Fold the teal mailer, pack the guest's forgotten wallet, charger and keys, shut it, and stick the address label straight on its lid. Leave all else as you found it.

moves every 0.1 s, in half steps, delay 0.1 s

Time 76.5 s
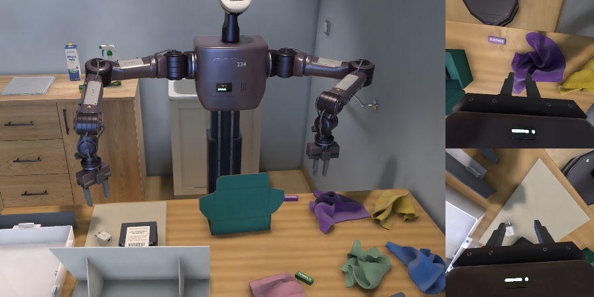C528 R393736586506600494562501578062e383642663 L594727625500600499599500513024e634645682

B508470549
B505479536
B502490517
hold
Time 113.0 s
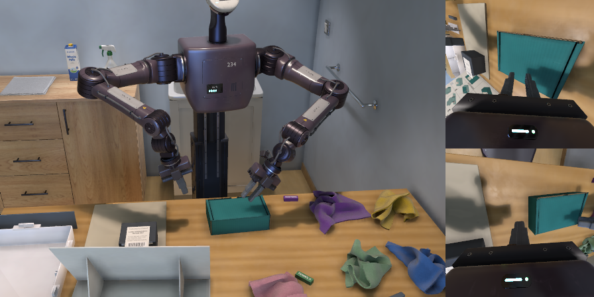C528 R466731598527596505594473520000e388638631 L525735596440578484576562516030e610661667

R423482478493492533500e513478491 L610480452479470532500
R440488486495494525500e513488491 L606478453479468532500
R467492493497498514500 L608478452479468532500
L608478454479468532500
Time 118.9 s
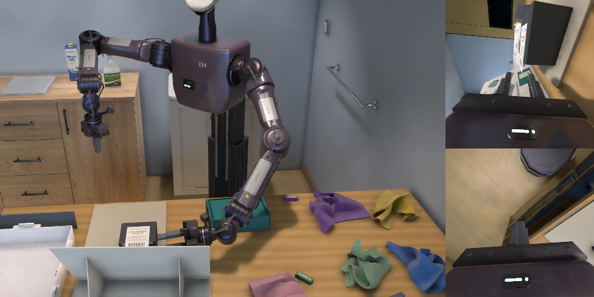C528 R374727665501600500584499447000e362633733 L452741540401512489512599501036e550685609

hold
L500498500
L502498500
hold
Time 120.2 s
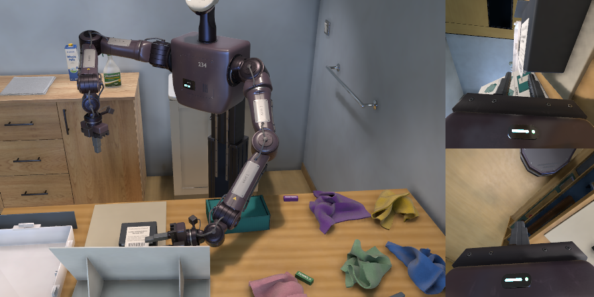C528 R374727664501600500584499446000e362633733 L440743538401512490512599501036e538687608

hold
L504496502500500500464
L502498502
hold
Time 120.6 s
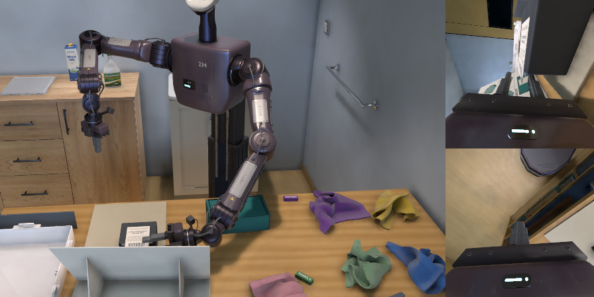C528 R374727665500600500584500447000e362633733 L439743538401512490512599501036e537687608

hold
hold
hold
hold
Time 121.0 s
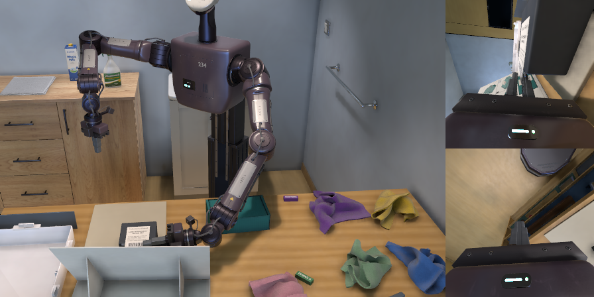C528 R374727664501600500584499447000e362633733 L439743538401512490512599501002e537687608

hold
hold
hold
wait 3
L504496504
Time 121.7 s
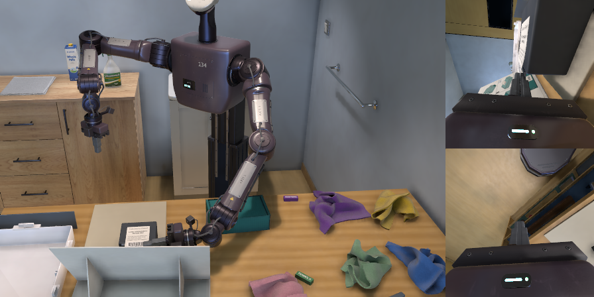C528 R374727664501600500584499446000e362633733 L439743538401512490512599501000e537687608

hold
hold
L505482487
L507462473
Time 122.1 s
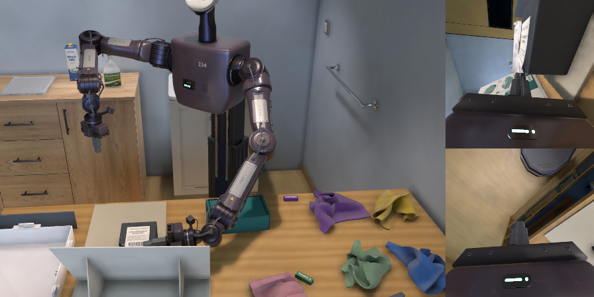C528 R374727664501600500584499446000e362633733 L439743538401512490512599501000e537687608

L507432469496504500500
L504412483494510501500
L504402520490518501500
L503408562484526502500e559450484
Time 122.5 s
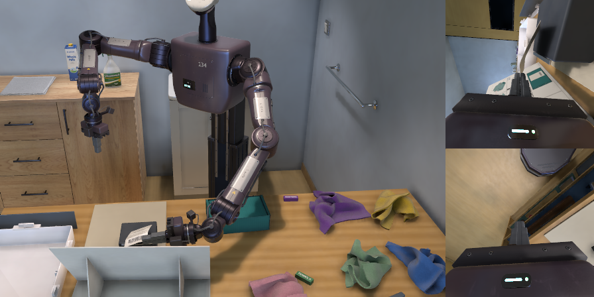C528 R374727664501600500584499446000e362633733 L440730532401512493512599499000e540681604

L502436598482530502500
L501464621482532502500
L501478627482532502500
L502482629482532502500
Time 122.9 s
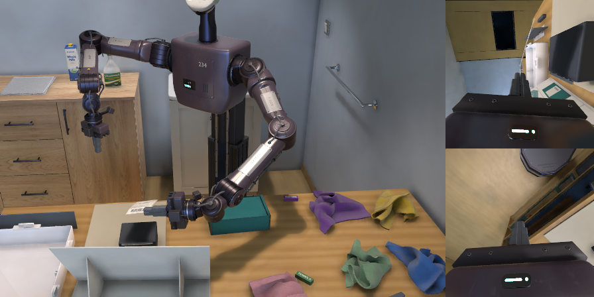C528 R374727665501600500584499446000e362633733 L440715552401512513510598484000e554672603

L502484629482532502500
L501484627482532502500e520472498
L503486624482530502500e514474497
L502486614484526502500e512478499
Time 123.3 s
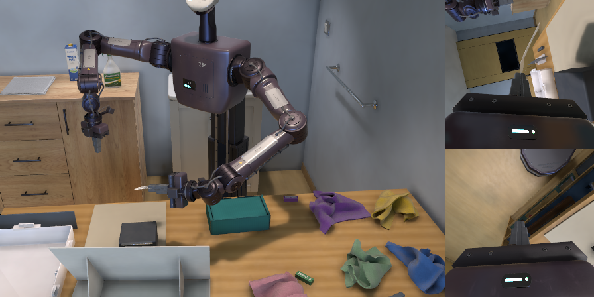C528 R374727664501600500584500446000e362633733 L440712580407514534503595469000e563666604

L502488594492516501500
L501490566498506500500
L502494536
hold
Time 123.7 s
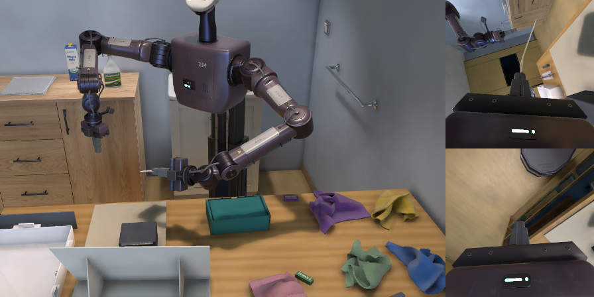C528 R374727665501600500584499446000e362633733 L441710600411516544498593462000e567663605

hold
hold
hold
hold
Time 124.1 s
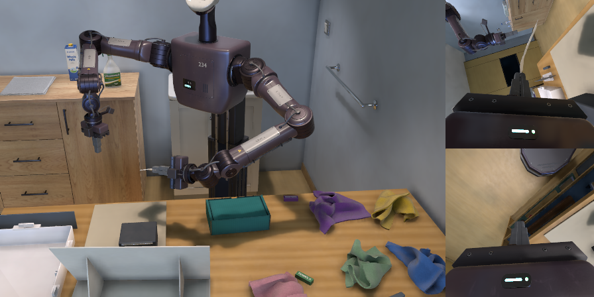C528 R374727664501600500584499446000e362633733 L441709601412516544498593462000e567663605

B500500503
B500500511
B500500523
B500500536
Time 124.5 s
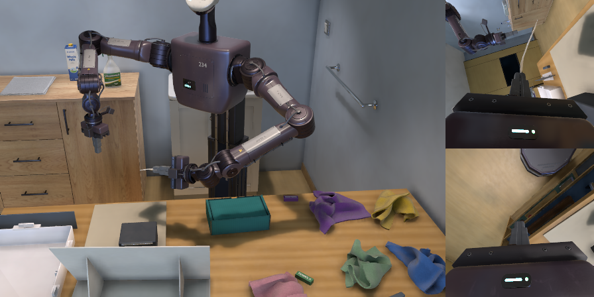C528 R374727663501600500585499448000e362633732 L442709601411516543499593462000e569663606

B500499547
B500499556
B500500562
B500500568
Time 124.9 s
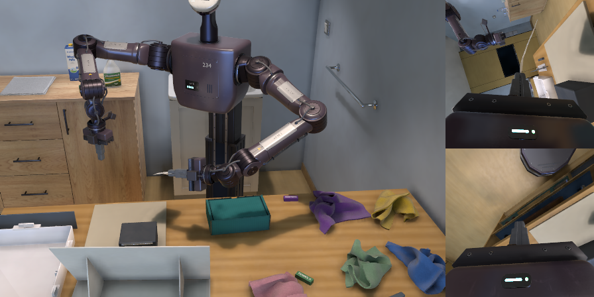C528 R382727647501600500592499460000e360633713 L458709595406516530504593463000e582663618

B500499573
B499499575
B499500574
B500500571
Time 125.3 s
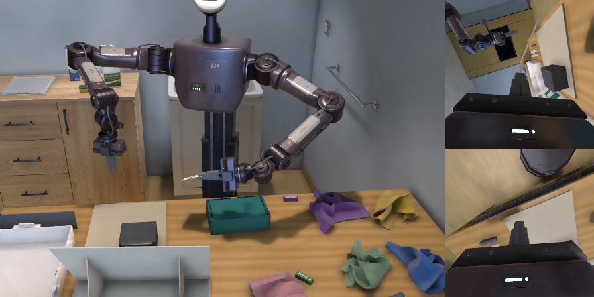C528 R399727624501600500598499481000e363633684 L485709590402516508512593464000e601663640

B500499567
L500500502 B500499561
B500500553
B500500543
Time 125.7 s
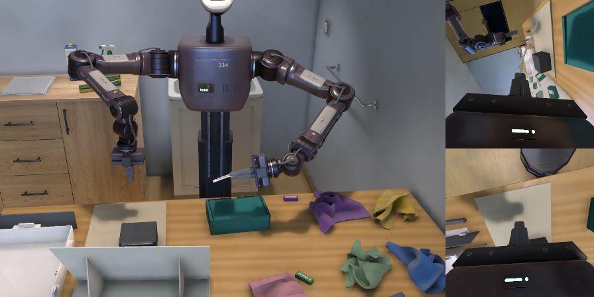C528 R420727607500600500600500502000e372633658 L511709591402516488519593468000e614663664

B500500532
B500500520
B500500509
hold
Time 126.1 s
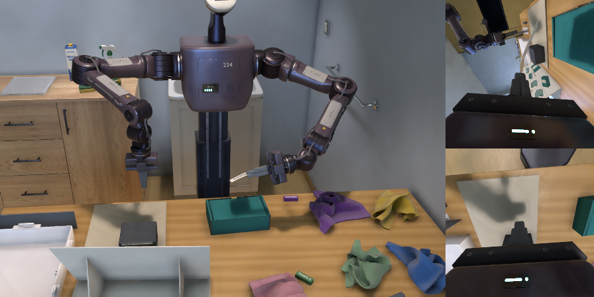C528 R432727600500600500599500513000e379633645 L524709594404516477522593470000e619663677

hold
hold
hold
hold
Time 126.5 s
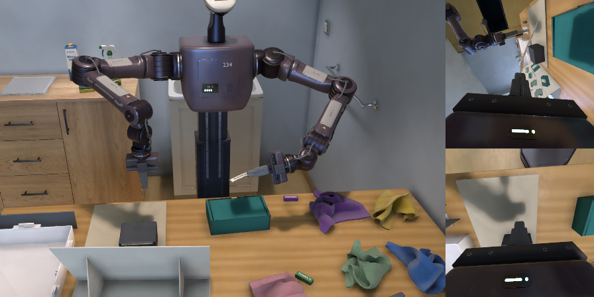C528 R432727600501600500599499513000e379633645 L524709594404516477523593470000e619663678

R526502503501500494500 L500516502
R555506504503498488500 L498536502
R581510505502498482500 L496554502
R601514507503498476500 L498562502
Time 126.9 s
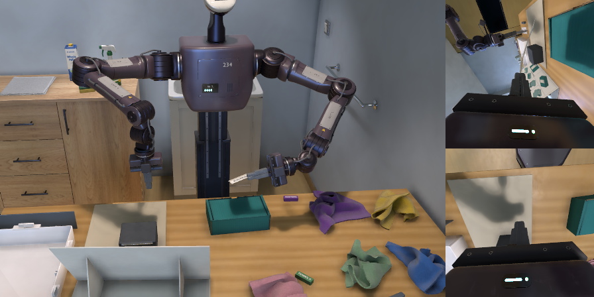C528 R438728600505600501599495514000e380634643 L523713594404516477523593470000e618664677

R613514508503498472500e530510465 L498558502
R618514510503498470500e532510464 L500546504
R614512510503498472500 L500526504
R606510509503498474500
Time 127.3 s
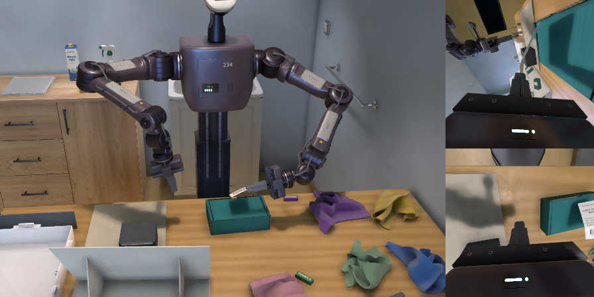C528 R462732601525597504596475515000e386636636 L523726594404516477522593470000e614670674

R585508507504498477500
R563506505502498484500
R534502502501500490500
hold
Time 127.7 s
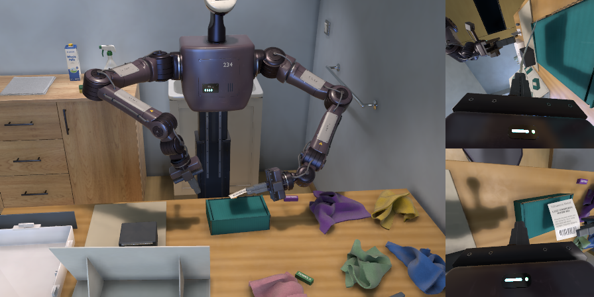C528 R481734602540591507590460515000e392641630 L523727594404516477523593470000e614670674

hold
hold
hold
hold
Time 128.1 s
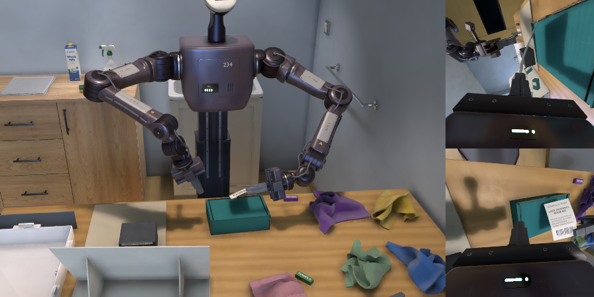C528 R483734602542591507589458515000e392642630 L523727594404516477523593470000e614670674

L498498500
L498498500
hold
hold
R515504506498500500500 L500508502
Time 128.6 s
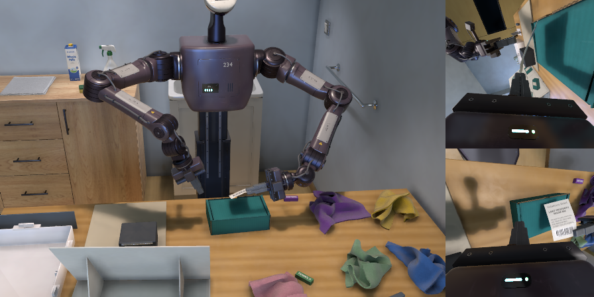C528 R483734602542591507589458515000e392642630 L523727594404516477523593470000e614670674

R530510513496500498500 L500518502
R544516515494500499500e528506477 L500522500500502500500
R554518518494500499500 L500522500
R560520520492500499500 L502526496
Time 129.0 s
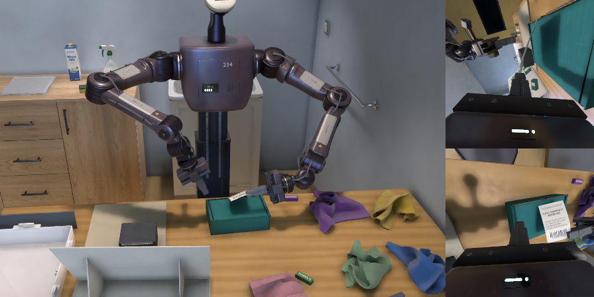C528 R489736604542591505589458516000e396643627 L523730594404516478522593470000e613672673

R565520521492500499500 L503530492
R566516519492500499500 L501528490
R566512515492500499500e556516474 L501526492
R564510513494500499500e562512475 L499526494
